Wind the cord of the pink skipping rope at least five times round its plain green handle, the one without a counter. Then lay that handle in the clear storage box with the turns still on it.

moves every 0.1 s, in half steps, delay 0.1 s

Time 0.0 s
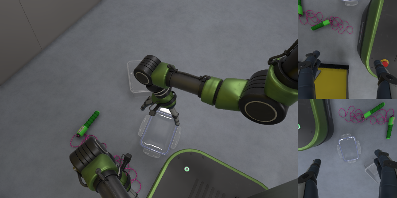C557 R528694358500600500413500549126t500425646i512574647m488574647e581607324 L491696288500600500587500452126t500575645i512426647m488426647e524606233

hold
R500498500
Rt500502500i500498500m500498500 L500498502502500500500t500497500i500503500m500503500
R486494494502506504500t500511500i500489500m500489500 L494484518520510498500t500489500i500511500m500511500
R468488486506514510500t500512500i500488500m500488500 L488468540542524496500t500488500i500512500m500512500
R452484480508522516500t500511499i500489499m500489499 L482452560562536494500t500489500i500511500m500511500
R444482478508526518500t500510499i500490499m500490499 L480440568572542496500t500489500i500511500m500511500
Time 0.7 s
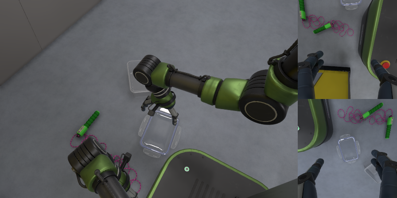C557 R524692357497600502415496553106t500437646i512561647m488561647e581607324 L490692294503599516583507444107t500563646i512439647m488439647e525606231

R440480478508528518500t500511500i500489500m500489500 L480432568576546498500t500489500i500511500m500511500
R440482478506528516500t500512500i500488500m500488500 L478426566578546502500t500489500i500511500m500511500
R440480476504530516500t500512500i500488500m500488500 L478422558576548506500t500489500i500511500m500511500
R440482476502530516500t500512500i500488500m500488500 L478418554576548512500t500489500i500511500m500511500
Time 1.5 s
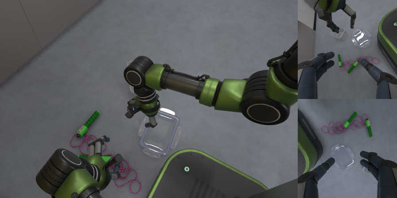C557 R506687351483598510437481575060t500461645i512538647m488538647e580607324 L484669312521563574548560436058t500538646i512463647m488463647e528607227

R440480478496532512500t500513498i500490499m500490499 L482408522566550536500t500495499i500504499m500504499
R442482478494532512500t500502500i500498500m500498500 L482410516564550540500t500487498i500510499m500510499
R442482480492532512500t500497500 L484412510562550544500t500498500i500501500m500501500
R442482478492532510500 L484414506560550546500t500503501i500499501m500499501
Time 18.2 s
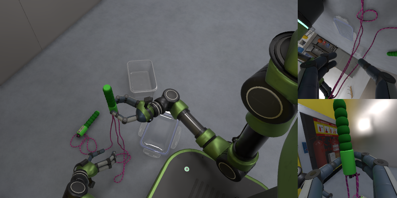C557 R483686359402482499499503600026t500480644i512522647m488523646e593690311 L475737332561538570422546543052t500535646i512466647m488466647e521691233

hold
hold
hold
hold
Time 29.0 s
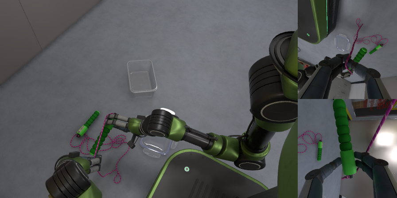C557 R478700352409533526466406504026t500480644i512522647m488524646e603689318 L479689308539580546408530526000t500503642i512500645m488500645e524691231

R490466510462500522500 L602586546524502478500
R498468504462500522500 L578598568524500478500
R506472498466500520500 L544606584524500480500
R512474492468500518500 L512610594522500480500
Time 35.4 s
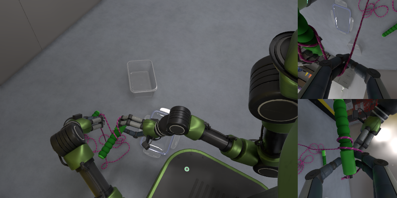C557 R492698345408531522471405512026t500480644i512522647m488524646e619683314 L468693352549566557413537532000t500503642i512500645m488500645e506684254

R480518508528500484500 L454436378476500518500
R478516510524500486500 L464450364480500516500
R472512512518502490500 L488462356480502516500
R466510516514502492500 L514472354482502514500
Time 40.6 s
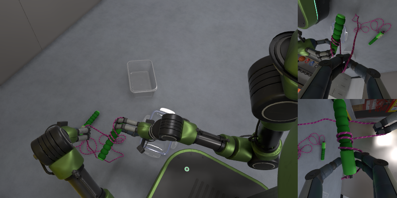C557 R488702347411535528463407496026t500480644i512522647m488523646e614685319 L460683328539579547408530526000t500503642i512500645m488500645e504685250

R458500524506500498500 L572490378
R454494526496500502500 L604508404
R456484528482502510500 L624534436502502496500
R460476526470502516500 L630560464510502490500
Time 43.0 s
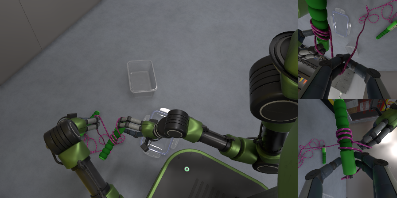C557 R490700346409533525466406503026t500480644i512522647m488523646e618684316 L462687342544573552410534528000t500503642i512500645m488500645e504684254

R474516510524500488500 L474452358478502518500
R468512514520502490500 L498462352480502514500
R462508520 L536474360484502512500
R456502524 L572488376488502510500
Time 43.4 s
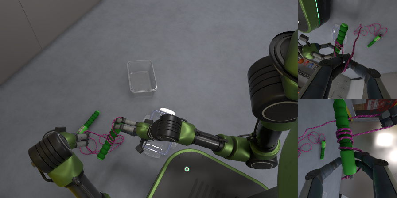C557 R486702347411535529462408494026t500480644i512522647m488523646e612686319 L461682322538581545408529526000t500503642i512500645m488500645e505686248

R454494528494500502500 L604510406494502504500
R454486528482500508500 L624534434500502498500
R462476526470500516500 L630558466510502488500
R470468522462500520500 L626578494518502482500
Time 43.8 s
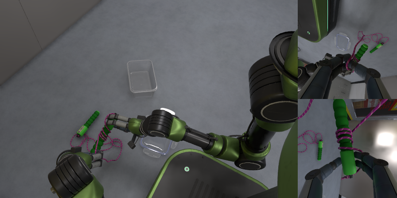C557 R479701352410534527465407500026t500480644i512522647m488523646e604688318 L478685310537581544408528525000t500503642i512500645m488501645e520690235

R484466514460500524500 L608596524524500478500
R492464508460500524500 L584610548526500476500
R504468500462500522500 L548618568526500476500
R512470496464500520500 L514620580526500478500
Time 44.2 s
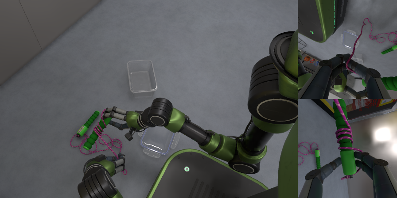C557 R477696353406528520476405521026t500480644i512522647m488524646e602689316 L493701316547570553412536530000t500503642i512500645m488501645e533691222

R520472490466500520500 L472614584526500478500
R526476484470500518500 L436602582526498478500
R534480480476500514500 L398576572526498478500
R538486476482500510500 L380550558526498480500
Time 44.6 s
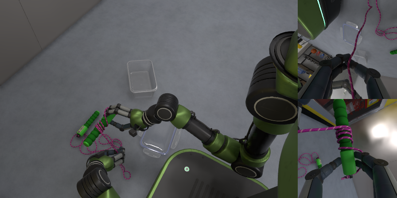C557 R480692351404522516485408537026t500480644i512522647m488524646e605688312 L486717329555556562417542536000t500503642i512500645m488501645e529691227

R530490482 L400524538520498486500
R518494488 L438510520
hold
hold
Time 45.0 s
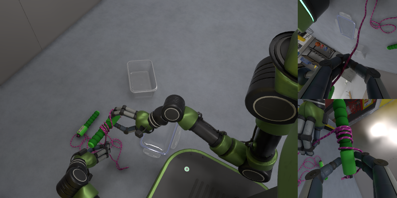C557 R484691349403521515487410541026t500480644i512522647m488524646e609686309 L474720334558547566419544539000t500503642i512500645m488501645e521690234

hold
hold
hold
L500498500
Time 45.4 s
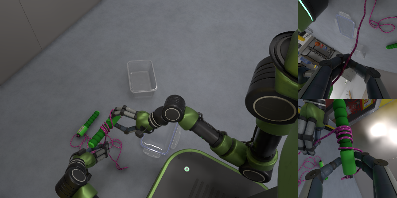C557 R484691349403521515487410541026t500480644i512522647m488524646e609686309 L474720334558547567419544539000t500503642i512500645m488501645e521690234

hold
hold
L498498502
hold
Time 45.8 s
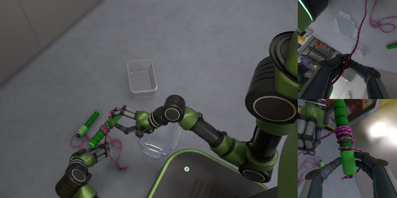C557 R484691349403521515487410541026t500480644i512522647m488524646e609686309 L474720334558547567419544539000t500503642i512500645m488501645e521690234

hold
hold
hold
hold
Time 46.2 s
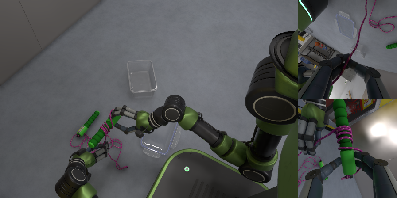C557 R484691349403521515487410541026t500480644i512522647m488524646e609686309 L474720334558547567419544539000t500503642i512500645m488501645e520690234

hold
hold
hold
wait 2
R516502492504498500500 L474476526502500498500
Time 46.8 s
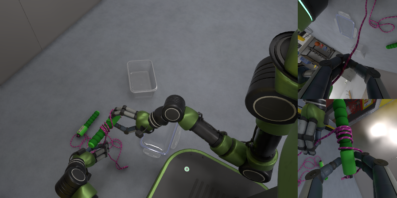C557 R484691349403521515487410541026t500480644i512522647m488524646e609686309 L473720335558547567419544539000t500503642i512500645m488501645e520690234

R532504484508498498500 L452452554504500498500
R542512478518500492500 L452422582500500502500
R540518478526500488500 L476404594492500508500
R532524482534500482500 L502392586482500516500
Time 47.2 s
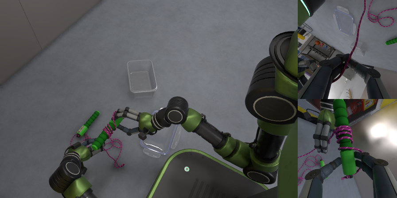C557 R489693346404523516484407534026t500480644i512522647m488523646e616684307 L467711345558547566419544539000t500503642i512500645m488501645e512688242

R524528488540500478500 L514388566474500524500
R512530494544500476500 L498390520468500528500
R500532498544500476500 L474396472466498530500
R490528502538502480500 L456408426470498526500
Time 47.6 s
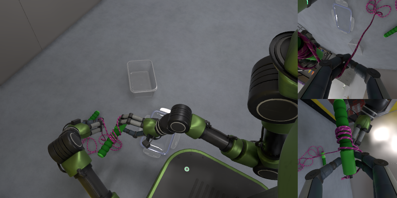C557 R492698345407530522472405513026t500480644i512522647m488523646e620683313 L467695351550564558413538533000t500503642i512500645m488501645e507685252

R484522504532502482500 L448424394474500522500
R480518506526502486500 L456440370478500518500
R474516510524500488500 L470452358480502516500
R468512514518500490500 L500464354480502516500
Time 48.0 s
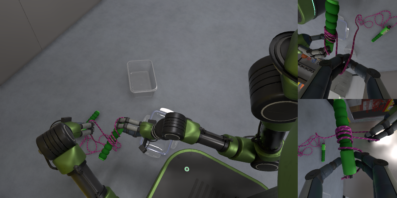C557 R489701346410534527464407498026t500480644i512522647m488523646e616685318 L460684333542576549409532527000t500503642i512500645m488501645e504684251

R460508520514500492500 L534474360482502514500
R456500524504500496500 L574490380486502510500
R454496526496500502500 L606506406
R456484526482500510500 L624534436502502496500
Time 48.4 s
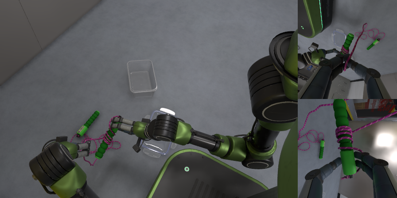C557 R483702349411535529462408493026t500480644i512522647m488523646e608687319 L466681315536582544407528525000t500503642i512500645m488501645e512688242

R462476526472500516500 L630558464510502490500
R470468522464500520500 L622580494518500482500
R482466516460500522500 L610594520524500478500
R492464508458500524500 L582608546526500476500
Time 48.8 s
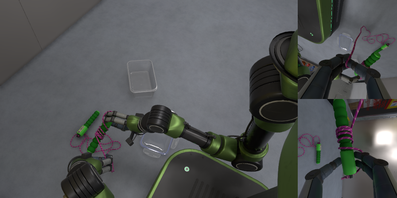C557 R477698353408531523470405510026t500480644i512522647m488524646e602689317 L487692311542577549409532528000t500503642i512500645m488501645e529691226

R502466500460500522500 L552616564528500476500
R512470494464500522500 L512618580526500478500
R520474490468500518500 L476614586526500478500
R528478484472500516500 L436600580526500478500
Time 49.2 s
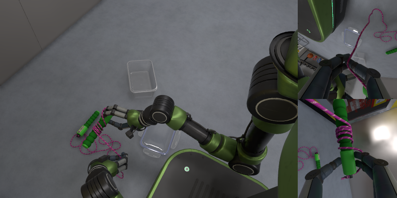C557 R478693353405525518481406529026t500480644i512522647m488524646e603688314 L492710322551564558414539533000t500503642i512500645m488501645e533691221

R534480480476500514500 L402578570526498478500
R540486476482500510500 L378542564526498480500
R546492474492500506500 L370506566522498484500
R548502474502500500500 L388464578
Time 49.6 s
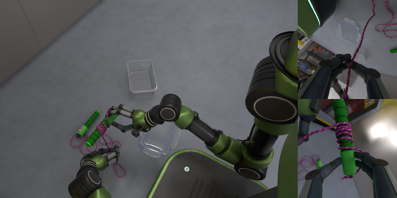C557 R484691349403521515487409539026t500480644i512522647m488524646e609686309 L477719333558549565419544539000t500503642i512500645m488501645e522691232

R546510474514500494500 L418432588504498498500
R542518478524500488500 L464406596492498508500
R534526482534500482500 L498392592482498516500
R524528488540500478500 L508388564474498524500
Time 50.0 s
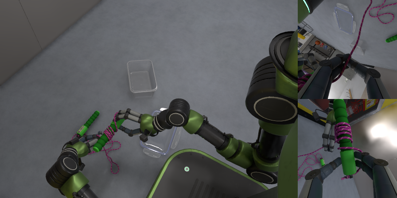C557 R490693346404523517483407532026t500480644i512522647m488523646e618683308 L467709345558548566419544539000t500503642i512500645m488501645e510687245

R512530492544500476500 L500390526468498528500
R500530498542500476500 L476398474468498530500
R492528502538500478500 L456410430470500528500
R484524504534500482500 L448426394474500524500
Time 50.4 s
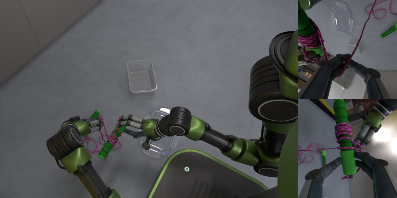C557 R492698345408530523471405511026t500480644i512522647m488523646e619683314 L466693349549566557413537531000t500503642i512500645m488501645e506684252

R480518506528500486500 L452440372476500518500
R474516510524500488500 L472452358478500516500
R468512514518500490500 L498462354480502514500
R460508520512500492500 L538474364482502514500
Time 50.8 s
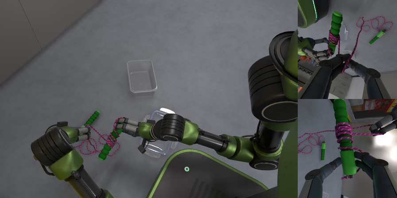C557 R488701346410534528464407496026t500480644i512522647m488523646e615685319 L459684330541578548409531527000t500503642i512500645m488501645e504685249

R456502524 L574486380486502510500
R454494526494502502500 L606508408494502504500
R456484528484502508500 L626532434502502498500
R462476526472500516500 L630558466510502488500
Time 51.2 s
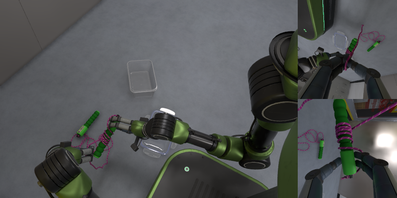C557 R481702351411535528463407496026t500480644i512522647m488523646e606688319 L472683311536582544407528525000t500503642i512500645m488501645e516689238

R470468522464500520500 L626578492518502482500
R482466514458500524500 L606596520524502478500
R492464508458500524500 L582610542528500476500
R502466500460500524500 L546616564526500476500
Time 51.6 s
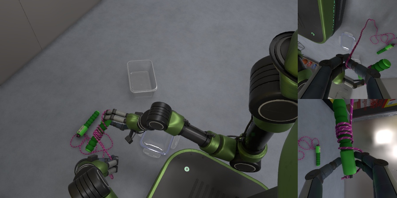C557 R477697353407530522473405515026t500480644i512522647m488523646e602689316 L490696312544573552411534529000t500503642i512500645m488501645e532691223

R512470496464500522500 L512618578526500478500
R520474490466500520500 L472612586526500478500
R528476484470500516500 L438602584526498478500
R534480480476498514500 L402576576526498478500
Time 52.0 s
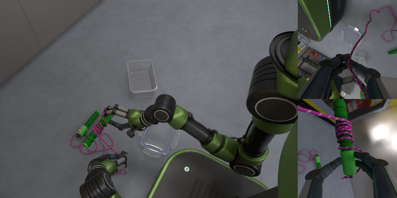C557 R479693352404524517483407532026t500480644i512522647m488523646e604688313 L491712323552561559415540534000t500503642i512500645m488501645e532691223

R538484478484498510500 L384550562526498480500
R530492482490500506500 L404524542520498486500
L438508522
R508498494498500502500
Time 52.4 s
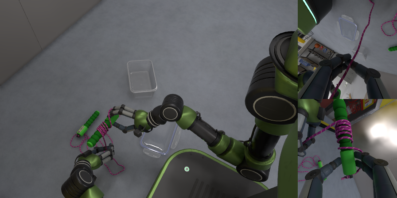C557 R484691349403520515487409540026t500480644i512522647m488523646e609686309 L476720333558548566419544539000t500503642i512501645m488501645e522691233

hold
hold
hold
hold
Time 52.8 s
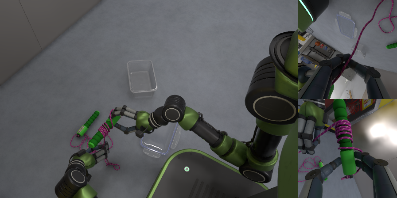C557 R484691349403520515488409541026t500480644i512522647m488523646e609686309 L474720333558547567419544539000t500503642i512501645m488501645e521691233

hold
hold
hold
hold
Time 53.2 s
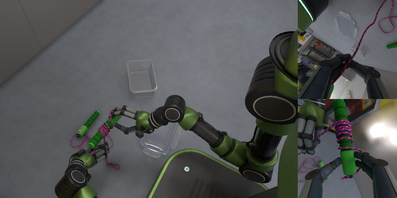C557 R484691349403520515488409541026t500480644i512522647m488523646e609686309 L474720333558547567419544539000t500503642i512501645m488501645e521691233

hold
hold
hold
hold
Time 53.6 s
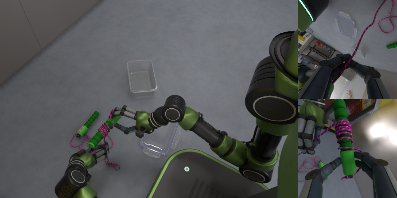C557 R484691349403520515488409541026t500480644i512522647m488523646e609686309 L474720333558547567419544539000t500503642i512501645m488501645e521691233

hold
hold
hold
hold
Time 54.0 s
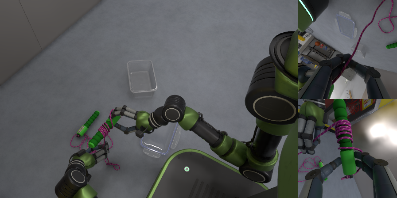C557 R484691349403520515488409541026t500480644i512522647m488523646e609686309 L474720333558547567419544539000t500503642i512501645m488501645e521691233

hold
hold
hold
hold
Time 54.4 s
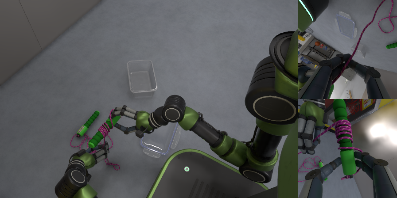C557 R484691349403520515488409541026t500480644i512522647m488523646e609686309 L474720333558547567419544539000t500503642i512501645m488501645e521691233

hold
hold
hold
hold
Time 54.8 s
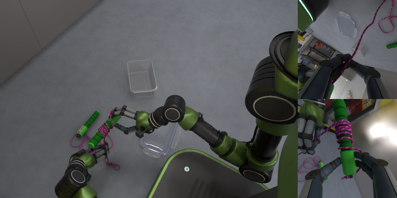C557 R484691349403520515488409541026t500480644i512522647m488523646e609686309 L474720333558547567419544539000t500503642i512501645m488501645e521691233

hold
hold
hold
hold
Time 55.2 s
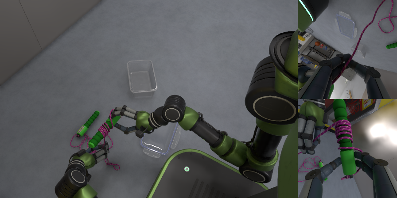C557 R484691349403520515488409541026t500480644i512522647m488523646e609686309 L474720333558547567419544539000t500503642i512501645m488501645e521691233

hold
hold
Lt500485491i500513493m500513493
Lt500496497i500502497m500502497
